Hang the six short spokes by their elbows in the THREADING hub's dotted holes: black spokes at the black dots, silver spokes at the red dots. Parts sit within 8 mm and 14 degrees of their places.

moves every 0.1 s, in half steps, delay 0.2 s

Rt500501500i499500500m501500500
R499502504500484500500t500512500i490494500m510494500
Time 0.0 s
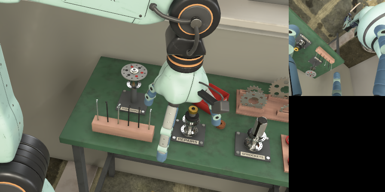C543 R520626368500600500401500483142t500418647i571541647m429541647e434554365

R500508511500458500500
R498516524500432500500t500511499i491495499m509495499
R495524538500410500500t500507499i491495499m509495499
R492534555500398500500t500506500i490495500m510495500
R493542568500398500500t500505500i490494500m510494500
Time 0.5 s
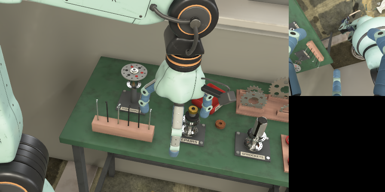C543 R520629372500600500415500447121t500431647i560534647m440534647e434554364

R492546575501398501500t500505500i489494500m511494500
R490548579501396501500t500507500i490494500m510494500
R490548579503398500500t500508500i490494500m510494500
R490550579503394500500t500509500i490494500m510494500
R490550579503396500500t500509500i490494500m510494500
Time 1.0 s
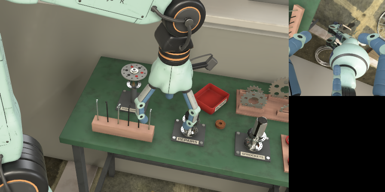C543 R517641391499600499496499400092t500441647i544526647m456526647e438553364

R490548579503398500500t500509500i490494500m510494500
R492548580501396499500t500510500i490494500m510494500
R492548578500398500500t500512500i489494500m510494500
R492550578501396501500t500512500i489494500m511494500
R492550578501396501500t500512500i489494500m511494500
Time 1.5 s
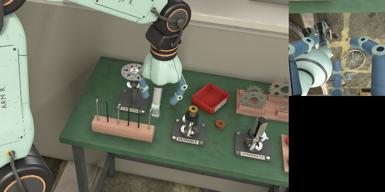C543 R514654412500600499581499442059t500455647i530517647m470517647e447554369

R492554575503394500500t500512500i489494500m511494500
R492556569503396500500t500512500i495497500m505497500
R493556559501398501500t500512500i495497500m505497500
R495554547501396501500t500507500i498499499m502499499
R497550534501394501500t500502498i493496497m507496497
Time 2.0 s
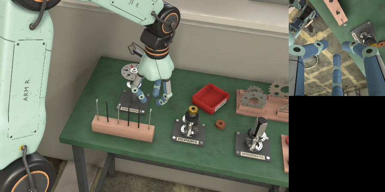C543 R512669432500600499594500535027t500474647i516510647m483510647e457558381

R497542520501398501500t500504500i499499500m501499500
R498530510503416500500t500504499i496498499m504498499
R500518503501446499500t500507498i493496497m507496497
R500510500500472500500t500502501i502501501m498501501
R500504500500490500500t500501500i499499499m501499499
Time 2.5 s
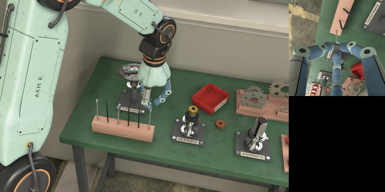C543 R511680439500600500533500594014t500483646i512507646m488507646e463563390

Rt500499501i505503502m495503502
hold
Rt500499501
R500504500i502501501
R500510500
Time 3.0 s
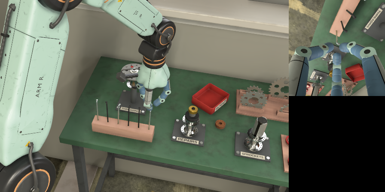C543 R511681438500600500525500597015t500484646i513508646m487508646e463564390

R499518501500502500500
R497524500
R499528499500504500500
R500528500t500501500i499499500
R500522500500502500500t500505500i496497500m503498500
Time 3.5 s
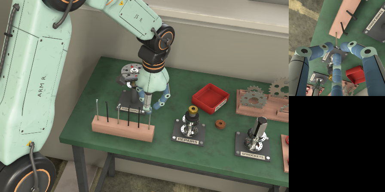C543 R511685439500600500527500596016t500483647i514508647m486508646e465565392

R500516500t500505500
Rt500505500i495498500m504498500
R500502500t500505500i495498500m504498500
Rt500505500i495498500m504498500
Rt500505500i495497500m504497500
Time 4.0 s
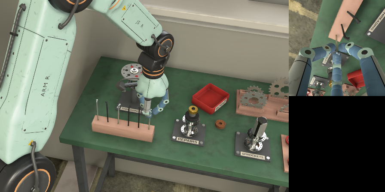C543 R511689438500600500528500596007t500489647i510506647m489506646e467566394

Rt500505500m504497500
Rt500503498i496498497m503498498
Rt500505496i493496494m507496495
R500494500i493496495
R500480500i494496496m506497496
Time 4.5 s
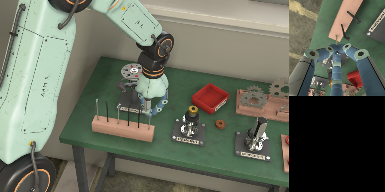C543 R511689438500600500528500596000t500493647i506504647m492505647e466566394

R500454500
R499430501
R497412511500488500500
R497404525500466500500
R494408545499444501500
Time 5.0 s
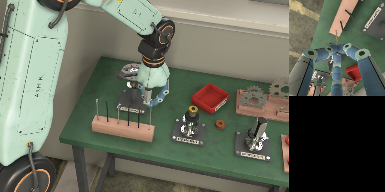C543 R511678439500600500527500596000t500493646i506504646m492505646e463563390

R492418561499426501500
R492428575500416500500
R490438582500414500500
R489454586500414500500
R487474587500414500500
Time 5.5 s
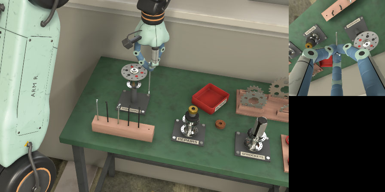C543 R509654454500600500466500594000t500493646i506504646m492505646e459562388

R489494575500416500500
R492510558500414500500
R495516538501430501500t500504498i494498497
R498516521501454501500
R500510508500478500500
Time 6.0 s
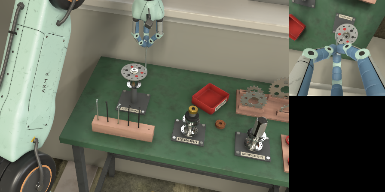C543 R506651474500600500408500540000t500493646i506504646m492505646e463569400

R500504503501492499500
hold
hold
R500504500
R499510499
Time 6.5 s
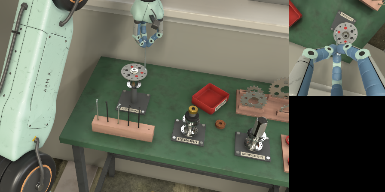C543 R506653476500600500403500526000t500493646i506504646m492505646e463571402

R499514499
R500516500
R500516500
R500514500
R500508500
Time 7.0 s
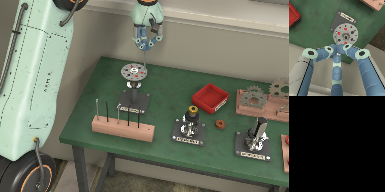C543 R506656476500600500403500526000t500493646i506504646m492505646e464571403

hold
hold
R501514499
R501530499
R501550501
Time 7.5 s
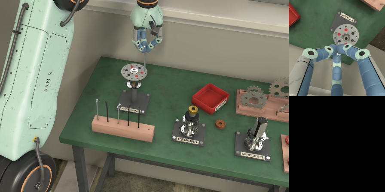C543 R506658476500600501403500526000t500493646i506504646m492505646e464571403

R501564501
R501566501
R501560499
R501546499
R500532500t500503499i496498498m504497498
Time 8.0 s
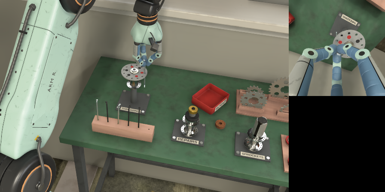C543 R506673476500600500403500526000t500493646i506504646m492505646e466574407

R500518500t500501499i499499499m502499499
R500508500t500499500i501501500m499501500
Rt500497500i503502500m497502500
R500500500t500495500i504503500m495503500
Rt500492500i507504500m493504500
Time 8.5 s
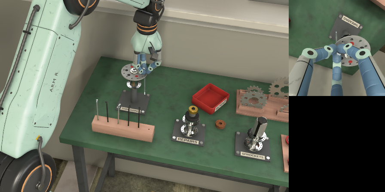C543 R506679476500600500403500526002t500492646i507505646m491505646e467576409

Rt500494500i505503500m496502500
hold
hold
hold
hold
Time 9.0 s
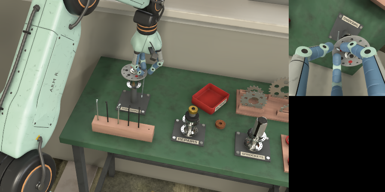C543 R506679476500600500403500526016t500484646i513508646m486508646e467576409

hold
hold
hold
hold
hold
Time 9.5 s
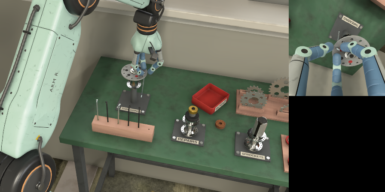C543 R506679476500600500403500526016t500484646i514508646m486508646e467576409

hold
hold
hold
hold
hold
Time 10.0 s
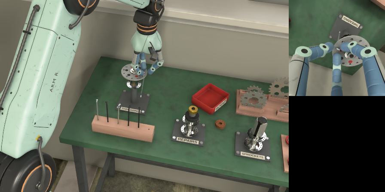C543 R506679476500600500403500526016t500484646i514508646m486508646e467576409

R500492500
R500482497499498501500
R499470484499494501500
R498468466500488500500
R493480438500480500500
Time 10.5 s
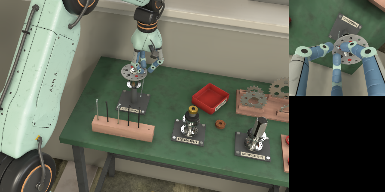C543 R506676475500600500403500525016t500484646i514508646m486508646e467576408

R490496415500476500500
R490506406500476500500
R490512409500476500500
R493522421499476501500
R494530436497476500500
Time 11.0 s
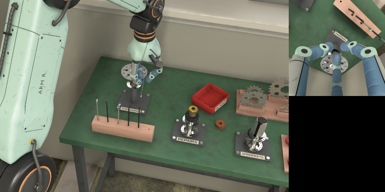C543 R504674455500600501400500506016t500484646i514508646m486508646e462566396

R495532455497476500500
R496528467500476500500
R498522477500482500500
R499514487500490500500
hold
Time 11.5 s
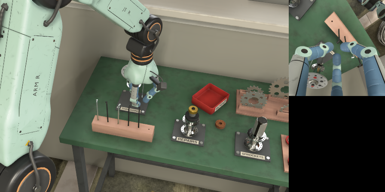C543 R503681441500600501401500483016t500484646i514508646m486508646e460563390

hold
R500500500
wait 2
R500508500
R499518499
R499526499
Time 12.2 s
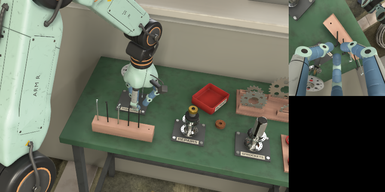C543 R503683440500600501402500481016t500484646i514508646m486508646e460563390

R500528500t500504500i496497500m503498500
R500524500
R500516500t500504500m503498500
R500510500t500504500i496497500m504498500
Rt500504500i496498500
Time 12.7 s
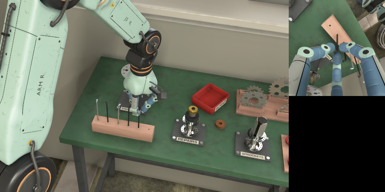C543 R503689440500600500402500481010t500487646i511506647m488507646e462565393

R500500500t500504500i496498500m504498500
Rt500504500i495498500m504498500
Rt500505500i496497500m504498500
Rt500501499i497498498m502499499
Rt500504497i494496495m506496496
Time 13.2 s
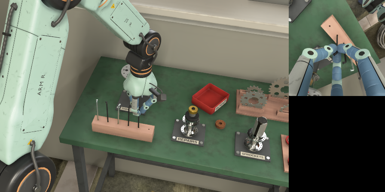C543 R502690440500600501402500481001t500492647i507504647m492505647e463565394

R500494500i493496495
R500484500i494496496
R500470500i495497497m505497497
R500458500500504500500i496497497m504498497
R501442501500526500500t500503498i497498498m503498498
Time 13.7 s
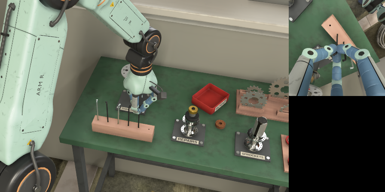C543 R502687440500600501402500481000t500492646i506504646m492504646e462564393

R500432506499552499500
R500426514500580500500
R500430523499596501500i495497498m504498498
R501434533499604501500t500504498i495497497m505497497
R501438541500606500500
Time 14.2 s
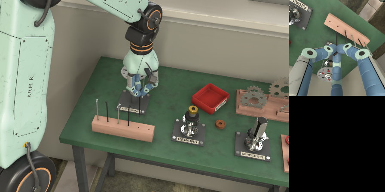C543 R503670442500600501404500527000t500492646i506504646m492504646e457560386

R501442550500606500500
R501448552500606500500
R502458562500608500500
R502468568501608501500
R500480572503608500500
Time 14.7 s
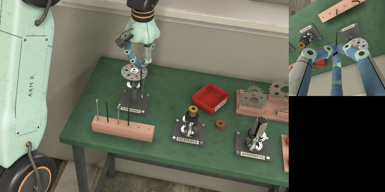C543 R503654455500600500470500595000t500492646i506504646m492504646e456561387

R500490572501604499500
R500496569500606500500
R502500562501606501500
R502504554503608500500
R501508544501606499500
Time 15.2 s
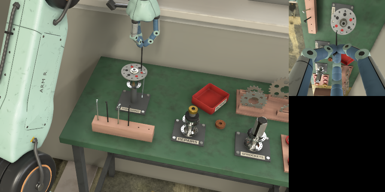C543 R503650474500600499565501576000t500492646i506504646m492504646e461568399

R499512534501606499500
R501516524501600499500
R500514514501576499500
R500508506501546501500
R500502503501522501500
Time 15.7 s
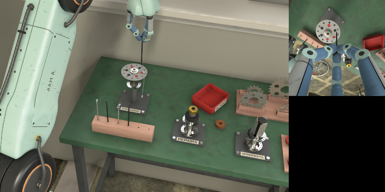C543 R503653484500600499600500492000t500492646i506504646m492504646e464575408

Rt500503499i497497499m503498499
hold
Ri497497498
R500502500m503498498
R501504501
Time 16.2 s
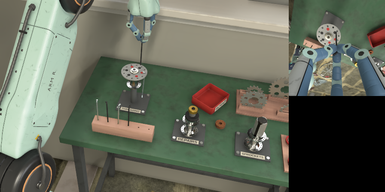C543 R503654484500600500597500477000t500492646i506503647m492504646e465575408

R503506503
R501510501
R500512500
R500514500
R500512500
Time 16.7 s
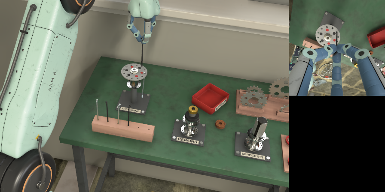C543 R503655485500600500597500477000t500492646i506503646m492504646e465576409

R500508500
hold
hold
hold
R500514500
R500530500
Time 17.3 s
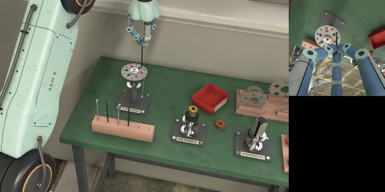C543 R503657485500600500597500477000t500492646i506503646m492504646e465576409

R500550500
R500564500
R500568500
R500560500
R500544500
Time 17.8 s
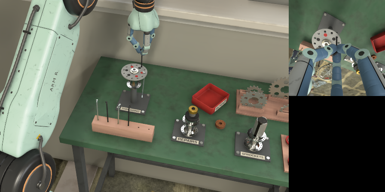C543 R503668485500600500597500477000t500492646i506503646m492504646e466578411

R500530500t500503499i498499499m502498499
R500516500t500501500i499500500m501499500
R500510500t500499500i501500500m499501500
Rt500497500i503501500m497502500
Rt500495500i505502500m496503500
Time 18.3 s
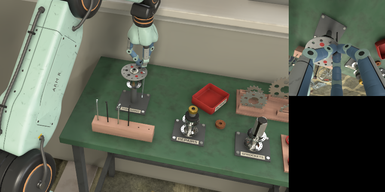C543 R503679485500600500597500477001t500492647i506504647m492504646e467581414

Rt500493500i507504500m494504500
Rm497502500
Rm498501500
hold
hold
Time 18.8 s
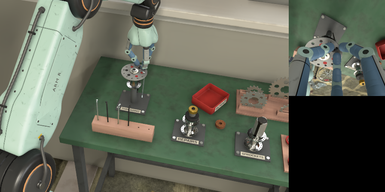C543 R503679485500600500597500477014t500485647i513507647m486508646e467581414

hold
hold
hold
hold
hold
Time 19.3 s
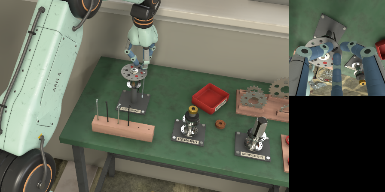C543 R503679485500600500597500477017t500484647i514508647m486508646e467581414

hold
hold
R500498500
R500488500
R500478494500498500500
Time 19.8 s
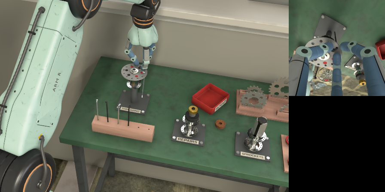C543 R503679485500600500597500477017t500484647i514508647m486508646e467581414

R496472476500482500500
R491470453500464500500
R484480426500450500500
R480496405500438500500
R479506398499434499500
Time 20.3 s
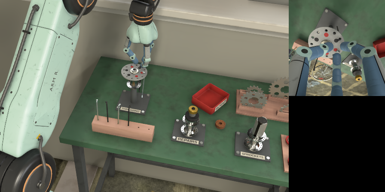C543 R502673479500600500600500491017t500484647i514508647m486508646e465576409

R479508398497432500500
R480518408499432501500
R484528421499432501500
R488534439497432500500
R492532457499436499500
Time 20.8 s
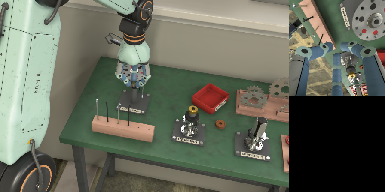C543 R497675453500600501587499550017t500484647i514508647m486508646e458563393

R493524473500452500500
R497514486499472501500
R499506493499486501500
hold
R500500500
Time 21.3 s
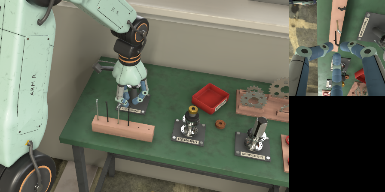C543 R495682442500600500553500585017t500484647i514508647m486508646e457562389

hold
R500502500
R500508500
R500516500500502500500
R500526500500504500500
R500530500500506500500t500505500i495498500m504498500
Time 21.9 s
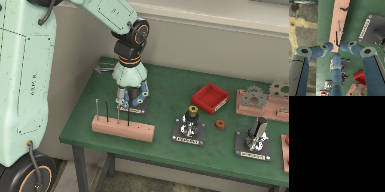C543 R495683441500600500551500586017t500484647i514508647m486508646e457562390

R500524500
R500516500t500505500i495497500m504498500
R500508500t500505500i495497500m504497500
Rt500505500i495497500m504498500
R500500500t500505500i495497500m504497500
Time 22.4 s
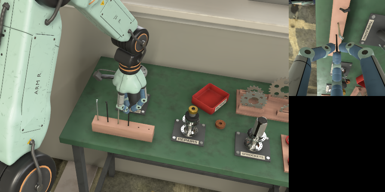C543 R495689441500600500554500584008t500488647i510506647m489506647e459564393

Rt500505500m505497500
Rt500503498i495497497m504498498
Rt500505496i492496494m507496495
R500500500
R500490500
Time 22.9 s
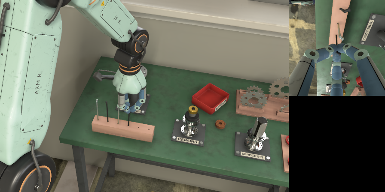C543 R495689442500600500554500584000t500493648i507504648m492504648e459564393

R500476500i494497497
R500454500
R499434501
R498418510499504499500
R498410518499506499500
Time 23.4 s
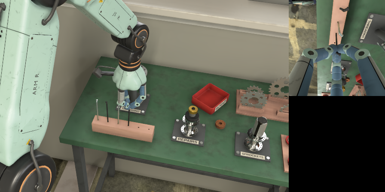C543 R495684442500600500554500584000t500493646i506504647m492504646e457562390

R497414534500508500500
R495420549500508500500
R493432562499510501500
R492444569499510501500
R493462571500510500500
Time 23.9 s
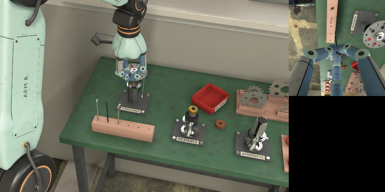C543 R494661449501600500558499581000t500493646i506504647m492504646e452559384

R492480566500510500500
R495496555501510501500
R496504545503508500500
R497506528501506499500
R497506517500504500500
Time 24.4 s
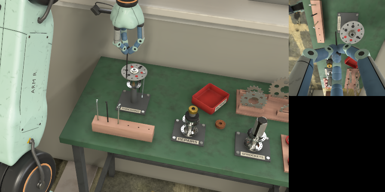C543 R492652467500600499566501575000t500493646i506504647m492504646e455563393

R498504507
hold
hold
hold
R503502503t500504498i493497496m507497496
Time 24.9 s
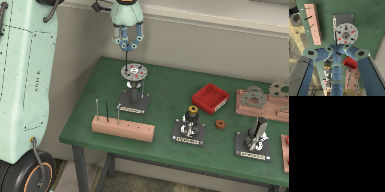C543 R491653471500600500568500573000t500493646i506504647m492504646e456565396

R504504507
R503506506
R501508504
R501508501
R500510500
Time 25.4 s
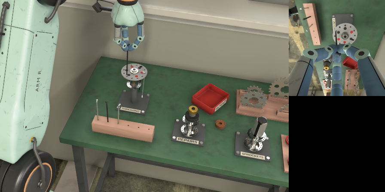C543 R492654472500600500568500573000t500493646i506504647m493504646e456566397

R500512500
R500512500
hold
R499502499
hold
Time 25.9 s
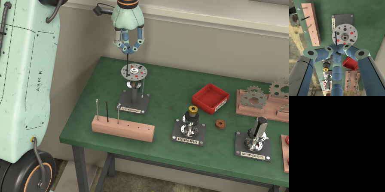C543 R492657472500600500568500573000t500493646i506504647m493504646e457566398

R500500500
R501502501
R500514500500502500500
R499530499
R500550497500504500500
